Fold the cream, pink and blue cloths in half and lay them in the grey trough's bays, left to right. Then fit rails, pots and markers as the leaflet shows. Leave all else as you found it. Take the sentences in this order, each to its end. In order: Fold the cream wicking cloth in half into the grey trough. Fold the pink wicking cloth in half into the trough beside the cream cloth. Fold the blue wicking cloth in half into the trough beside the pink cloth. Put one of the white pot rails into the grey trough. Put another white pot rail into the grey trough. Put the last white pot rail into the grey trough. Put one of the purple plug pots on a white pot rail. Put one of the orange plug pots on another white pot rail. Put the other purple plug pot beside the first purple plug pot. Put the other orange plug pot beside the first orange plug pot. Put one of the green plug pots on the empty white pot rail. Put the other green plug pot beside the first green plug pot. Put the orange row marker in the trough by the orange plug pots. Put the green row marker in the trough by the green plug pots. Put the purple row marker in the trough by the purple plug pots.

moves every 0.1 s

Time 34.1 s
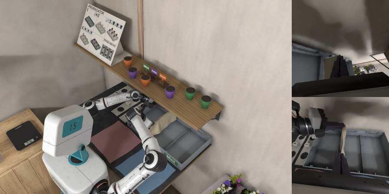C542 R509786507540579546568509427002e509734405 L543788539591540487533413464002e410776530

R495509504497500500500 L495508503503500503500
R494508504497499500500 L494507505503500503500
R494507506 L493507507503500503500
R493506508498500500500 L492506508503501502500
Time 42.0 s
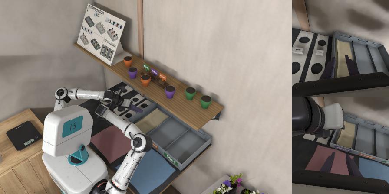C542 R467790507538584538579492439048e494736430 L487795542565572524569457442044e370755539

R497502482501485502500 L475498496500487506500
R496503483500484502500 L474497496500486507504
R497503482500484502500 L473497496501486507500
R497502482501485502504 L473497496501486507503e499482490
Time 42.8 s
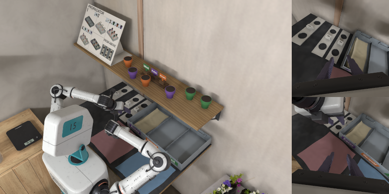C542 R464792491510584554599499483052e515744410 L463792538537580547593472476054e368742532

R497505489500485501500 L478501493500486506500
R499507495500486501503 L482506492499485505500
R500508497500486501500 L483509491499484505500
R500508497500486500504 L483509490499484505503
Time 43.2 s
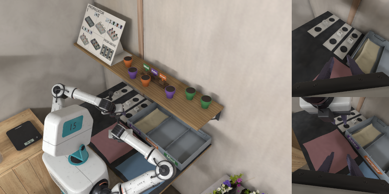C542 R463795488497583555600500505052e521752404 L455795535519583553598479498054e372737528

R499507498501487500500 L483508490499485505500
R499507498501487500500 L483508491499485505500
R500508497500486500500 L483508490500485505500
R499508497500486500500 L483508489500485505500e514493489
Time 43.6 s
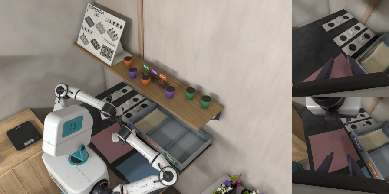C542 R463799487486583554597500526056e525759400 L448799530501584555597486521057e378734525

R499508497500486501500e506513491 L483508490499485505500e514494490
R500508497501486501503e506513491 L483508490499484505500e513495492
R500508497501487500500 L483508489499485505500e512493489
R499508497500487500500 L484508488499485505503e510490485
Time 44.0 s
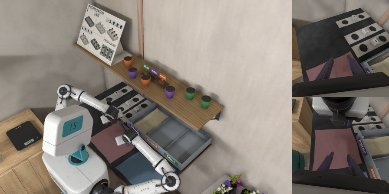C542 R463802485474582551589500545056e528765397 L440802525482584551590493543057e384731520

R499507496500486500500 L484507488499485504500e510488483
R500508496501486500504 L484508488499485504500e509489483
R500508496501486500500 L483508489499485505500e509494488
R500509497500487500500 L484508489499485505500
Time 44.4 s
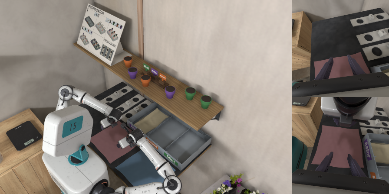C542 R463806484464582545577499564060e529771395 L433806520465583544578499563060e388727514

R500512498500492500500 L491512493500491502500
R500516499 L497516498500497501500
R500518500 L499518500
R500517500 L500517500
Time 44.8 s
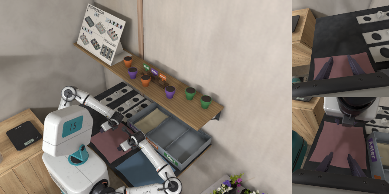C542 R463813484462582543574500567060e530776395 L431813519461582542574501567060e391729514

R500510500 L501510500
L500503500
hold
hold
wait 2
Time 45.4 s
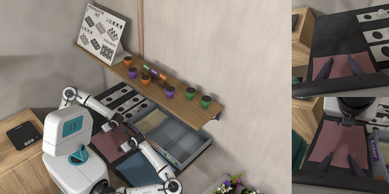C542 R463814483462582543574500567060e530777395 L431814519461582542574501567060e392730515

R501500501
R502501502
R501501501
hold
hold
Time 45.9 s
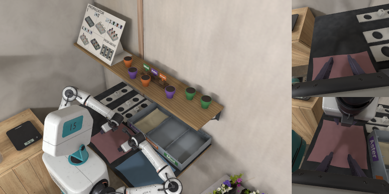C542 R463814484462582543574500567060e530777395 L431814519461582542574501567060e392730515

R500502500 L500502500
R500504500 L500504500
R500505500 L500505500
R500504500 L500504500
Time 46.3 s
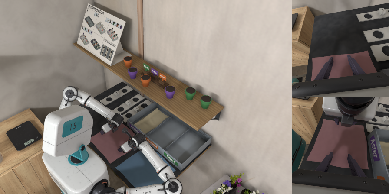C542 R463816484462582543574500567060e531778395 L431816519461582542574500567060e393730515

hold
hold
R500503500500500500491 L500502500499500500490
hold
hold
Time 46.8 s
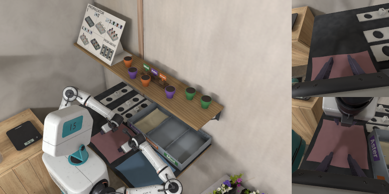C542 R463816484461581543574500567053e531778394 L431816519462582542574500567060e393730515

hold
hold
hold
R501502501499500499490 L500502500500500500491
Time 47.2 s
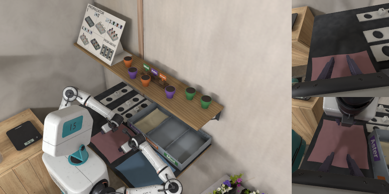C542 R463816484461581543574500567043e531778394 L431816519462582542574500567042e393730515

hold
hold
hold
R501502500500501500491 L500502500499500500492
hold
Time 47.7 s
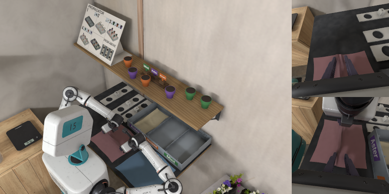C542 R463816484461582543574500567033e531778395 L431816519462582543575500567034e393730515

hold
hold
R500502500500500499492 L500502500500500500490
L500502500500500500490
